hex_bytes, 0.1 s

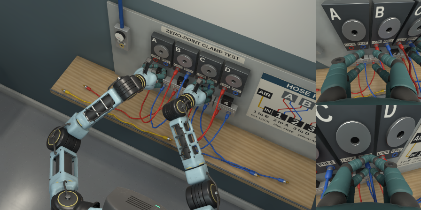R 218 1263 872, 61 37 70, 75 1 -66, 0, tips 19 -3 130, 19 6 133, -19 11 133, -19 -6 132. L 25 1232 912, 49 53 69, 82 0 -58, 17, tips 19 17 131, 19 -16 131, -19 -17 131, -19 17 131. Base. Camera 1559, 2 85 53, 100 -2 0

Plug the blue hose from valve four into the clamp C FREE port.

7F98017DF800800800FF88007F081080080781380080780F8007F6813800800800800800800D90800800800800800800800800800800800800800800800
